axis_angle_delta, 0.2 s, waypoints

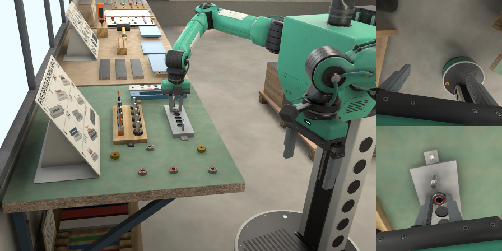R 454 -380 32, -1 0 -100, -97 24 0, 26. L 508 430 258, 0 0 -100, 0 -100 0, 110. Base. Camera 1015 911 675, -39 -80 -46, -91 42 4

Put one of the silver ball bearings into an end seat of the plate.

right position: 0.0 0.0 -0.2; rotation: 0.83 0.13 0.54 0.1; gripper: 3.8
left position: 0.0 0.0 0.0
base: 0.0 0.0 0.0
